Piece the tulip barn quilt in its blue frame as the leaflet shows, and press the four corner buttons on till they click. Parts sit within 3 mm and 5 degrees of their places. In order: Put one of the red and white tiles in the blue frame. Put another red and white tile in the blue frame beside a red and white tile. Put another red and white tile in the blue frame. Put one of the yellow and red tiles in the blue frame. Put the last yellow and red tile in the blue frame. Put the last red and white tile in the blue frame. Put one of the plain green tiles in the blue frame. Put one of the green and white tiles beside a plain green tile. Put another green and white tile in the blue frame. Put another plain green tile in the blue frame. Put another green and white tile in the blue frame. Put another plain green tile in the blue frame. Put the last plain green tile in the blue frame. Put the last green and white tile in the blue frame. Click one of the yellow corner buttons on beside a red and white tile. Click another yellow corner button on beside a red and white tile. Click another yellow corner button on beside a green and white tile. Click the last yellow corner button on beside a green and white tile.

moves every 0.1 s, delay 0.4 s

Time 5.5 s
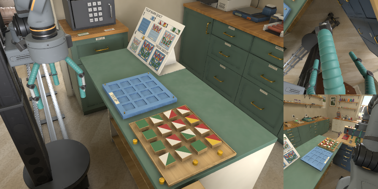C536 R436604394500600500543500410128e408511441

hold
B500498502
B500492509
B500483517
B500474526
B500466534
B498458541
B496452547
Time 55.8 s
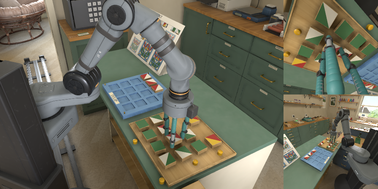C536 R529655398500600500403500476054e486543409

R499497527500468501500
R499499528500467500500
R499500528501467500500
R499500528501468500500
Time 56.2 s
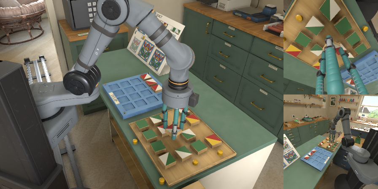C536 R529650403501600500410500457054e482541413

R499500527501468500500
R499500527500468500500
R499500527500467500500
R499500528501467500500
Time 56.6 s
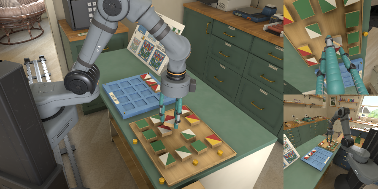C536 R528649416500600499446500416054e481540418

R499500527501468500500
R499500527500468500500
R498500527500467500500
R498500527501467500500
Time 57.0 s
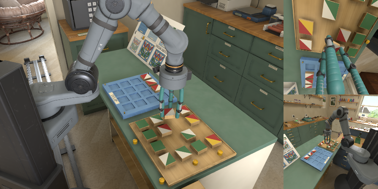C536 R528649428500600499493499400054e481540424

R499500527501468500500
R499500527500468500500
R499500528500467500500
R499500528501467500500
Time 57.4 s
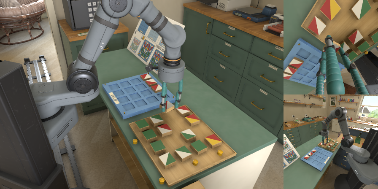C536 R528649440500600499542500409054e481541429

R499500527501468500500
R499500526500468500500
R499501527500468500500
R499502526501470499500
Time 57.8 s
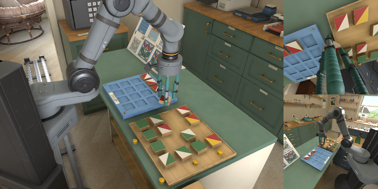C536 R527649452500600500581500441054e482542435

R499503523501473499500
R499505516500480500500
R500506510500488500500
R500505504501495500500
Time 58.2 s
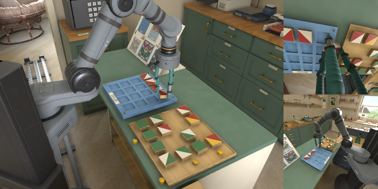C536 R527649464500600500599500487054e483544441

R500503501
hold
R500501500500500500500
hold
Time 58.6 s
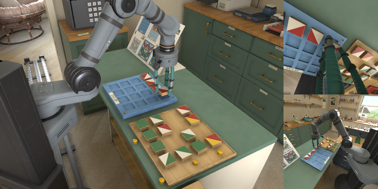C536 R526651472500600500598500519054e484547445

hold
hold
R500505499
R500510499500501500500
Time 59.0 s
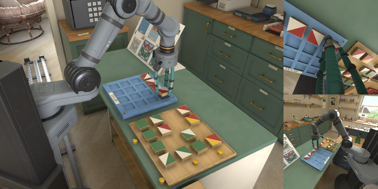C536 R526652472500600501598500520054e485547445

R500509499
R499506500
R500504500
R500503500
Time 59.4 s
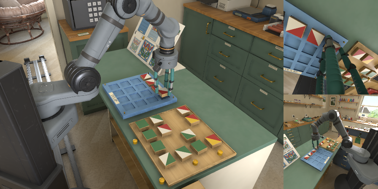C536 R526653472500600500598500520054e485547445

hold
R500501500
hold
hold
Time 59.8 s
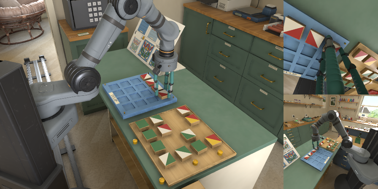C536 R526656472500600500598500519054e486548446

hold
R500501500
R500502500
R500502500
R500501500499500500510
R500500500499500500507
R500500500500500500500
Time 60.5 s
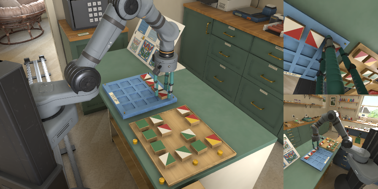C536 R526657472500600500598500519054e486548446

hold
R500498500
R500489500
R500481499
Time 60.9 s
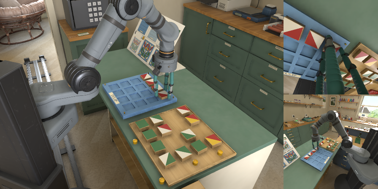C536 R526657472500600500598500519058e486549447

R500483494500502500500
R499490486500504500500
R498494474500507500500
R497495463500511500500
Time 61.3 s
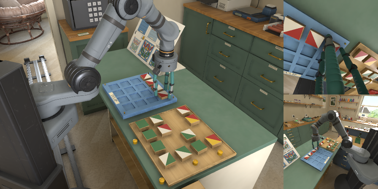C536 R526655472500600500598500519061e486548446

R496496455500513501500
R496498451500514501500
R496500451500514500500
R495500451499514500500
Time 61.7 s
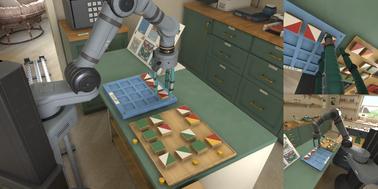C536 R526650466500600500599499513061e483544441

R495500451499514501500
R496502451499514501500e498496470
R496504454500513501500e499498472
R497506459500511500500e500499478
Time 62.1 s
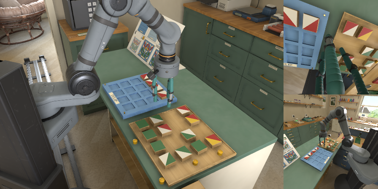C536 R524649445501600501600499492061e479540428

R497510470499508500500
R498511482499505500500
R500508492
R500504498
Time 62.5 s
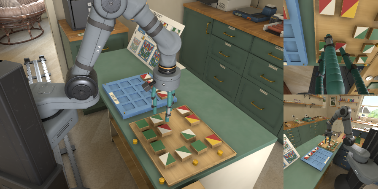C536 R522650424500600501596500472061e478538416

R500502500
hold
hold
hold
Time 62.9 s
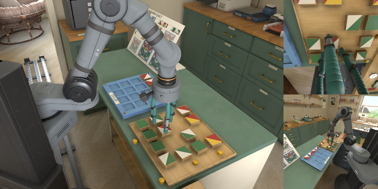C536 R521654414500600500593500463061e479539411

R500504500
R501508499
R501511499
R500511499
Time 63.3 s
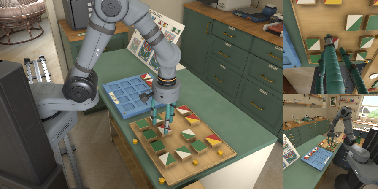C536 R521654414500600500593500464061e480539411

R499508500
R500504500500500500484
R500501500
hold
